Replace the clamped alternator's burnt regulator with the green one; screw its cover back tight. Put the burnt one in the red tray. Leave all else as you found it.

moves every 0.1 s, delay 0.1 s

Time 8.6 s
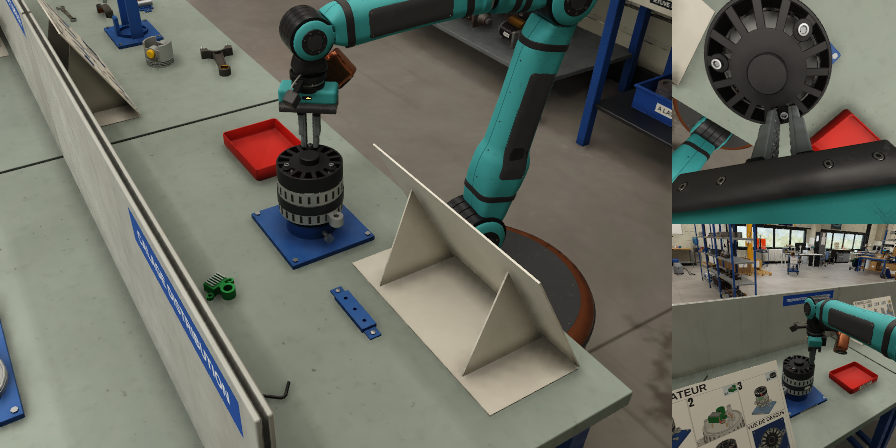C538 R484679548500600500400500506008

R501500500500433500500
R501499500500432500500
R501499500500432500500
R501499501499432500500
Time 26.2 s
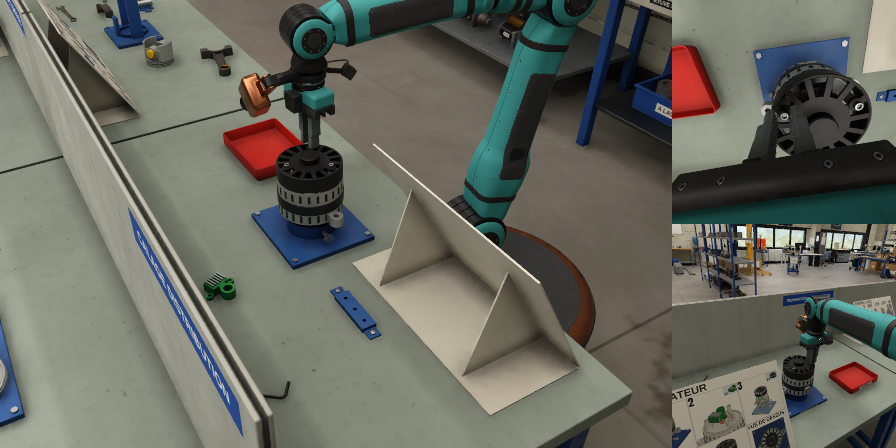C538 R484679548500600499550500413018

R501499500501567500500
R501499500501567500500
R501499500500567500500
R501499501500566500500
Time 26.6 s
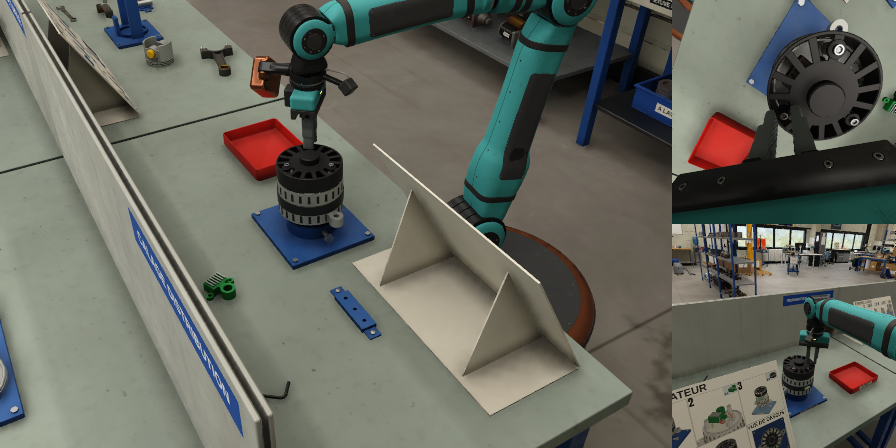C538 R484679548500600500471500404018

R501499501500566500500
R501499500500566500500
R501499500500567500500
R501499500500567499500
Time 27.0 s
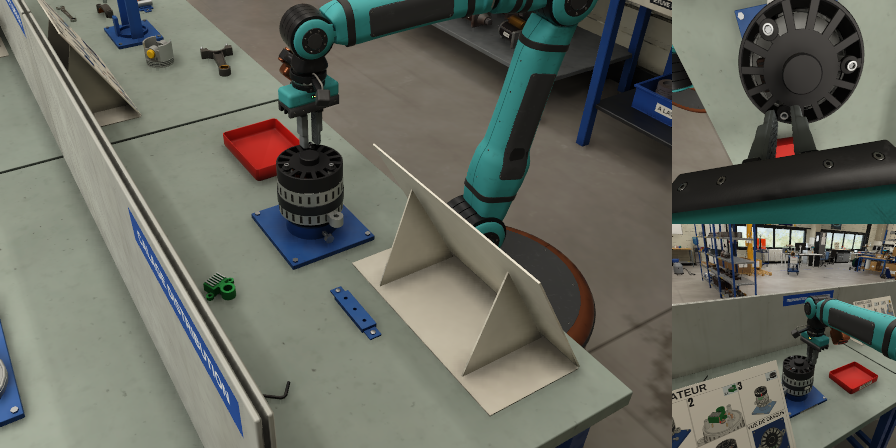C538 R484679548500600500411499454018

R501499501500567499500
R501499500500566499500
R501499500501566500500
R501499500500566500500
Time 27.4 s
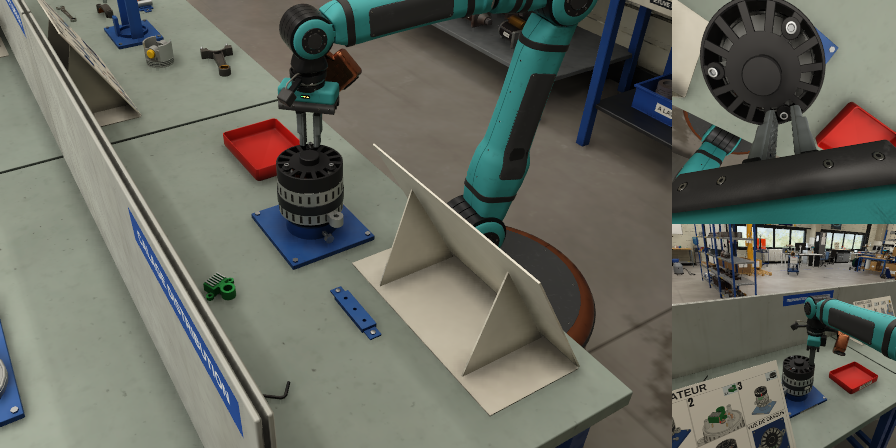C538 R484679548500600500405500532018

R501499500500556500500
R501499501500536500500
R501499501500505499482
R501499500500472500500
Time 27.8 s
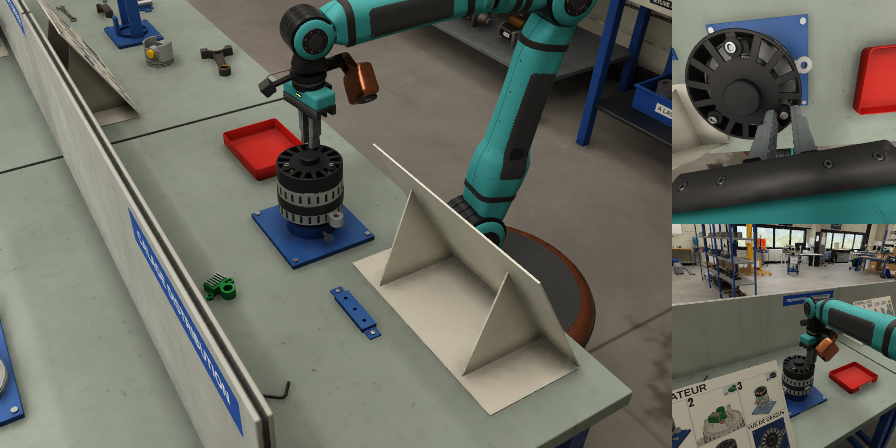C538 R484679548500600500440499580018

R501499500499448500500
R501499500500437500500
R501499500500434500500
R501499500500433500500
